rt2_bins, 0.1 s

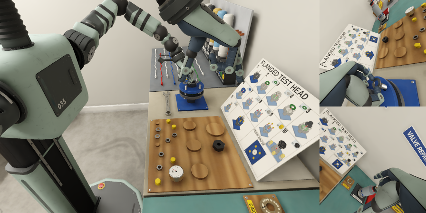R 509 -104 427, -1 0 -100, 100 1 -1, 61, tips 13 -11 103, 13 89 104, 5 37 62, -9 34 56. L 469 399 136, 3 -3 -100, -80 60 -4, 9, tips 14 -23 91, 15 -53 92, 5 -37 55, -8 -35 50. Base. Camera 464 -390 573, -14 79 -59, 99 13 -6

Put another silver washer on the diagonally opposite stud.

0 128 128 128 128 128 128 63 128 128 128 128 128 128 128 128 128 128 128 128 128 128 127 128 128 128 255 128 128 128 128 128 128 128 128 128 128 128 128 128 128 128
